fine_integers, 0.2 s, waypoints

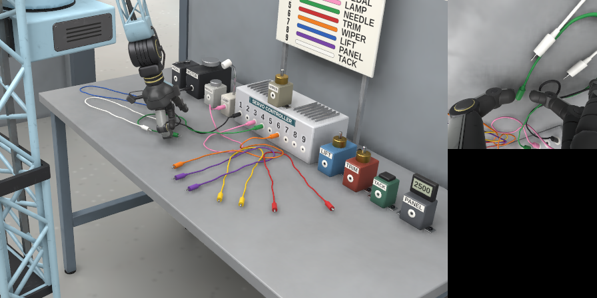R 597 184 16, 24 -16 -96, 77 63 9, 24, tips 0 -25 158, 30 125 157, 0 23 160, -30 123 159. Camera -596 -1159 866, 65 61 -45, 70 -72 4
59711,18401,1580,12457,25694,-567,2400,0,-2461,15766,3034,12459,15673,0,2270,16024,-3034,12292,15865

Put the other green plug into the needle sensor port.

59727,18413,263,12428,25692,-521,2403,0,-2448,15770,3034,12469,15663,0,2321,16056,-3034,12531,15631
